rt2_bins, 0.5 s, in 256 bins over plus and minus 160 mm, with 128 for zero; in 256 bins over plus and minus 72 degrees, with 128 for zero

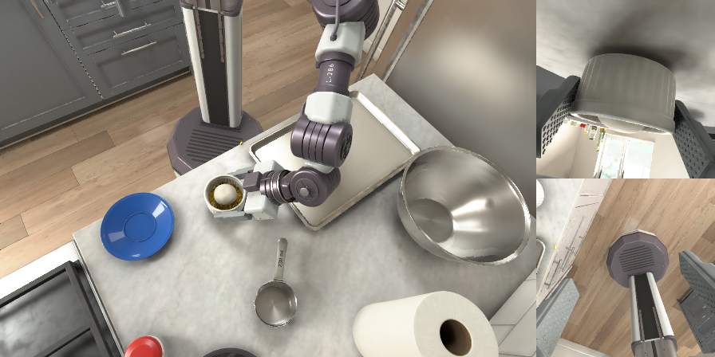R 477 -10 1264, 0 0 -100, 0 -100 0, 104. L 624 226 954, -2 -74 -68, 100 -3 0, 88. Camera 875 312 1557, -46 0 -89, -16 98 8

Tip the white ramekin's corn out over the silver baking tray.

0 128 128 128 128 128 128 0 105 190 173 137 122 140 63
